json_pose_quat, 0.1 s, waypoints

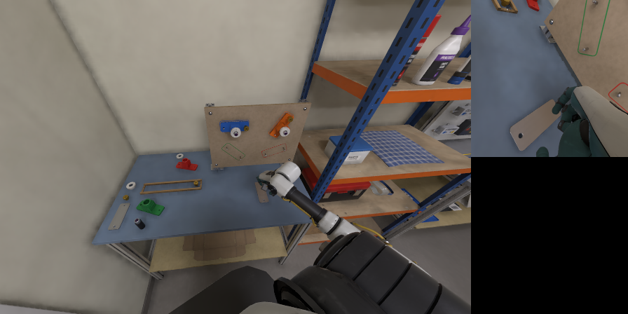R 395 -412 896, -7 -8 -99, 100 6 -8, 35, tips 15 12 111, 16 81 111, 6 43 74, -10 40 66, -21 39 59. Base. Head -30 42. Camera 54 -42 1544, 65 -37 -67, -50 -87 0
{"arm": {"position": [0.395, -0.412, 0.896], "rotation": [0.001, 0.684, 0.727, -0.053], "gripper": 0.035, "thumb": [0.015, 0.012, 0.111], "index": [0.016, 0.081, 0.111], "middle": [0.006, 0.043, 0.074], "ring": [-0.010, 0.040, 0.066], "little": [-0.021, 0.039, 0.059]}, "base": [0.000, 0.000, 0.000], "head": [-0.521, 0.732]}

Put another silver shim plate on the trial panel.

{"arm": {"position": [0.401, -0.415, 0.893], "rotation": [-0.004, 0.687, 0.724, -0.052], "thumb": [0.015, 0.013, 0.111], "ring": [-0.010, 0.039, 0.065]}, "base": [0.001, 0.000, 0.001], "head": [-0.505, 0.732]}
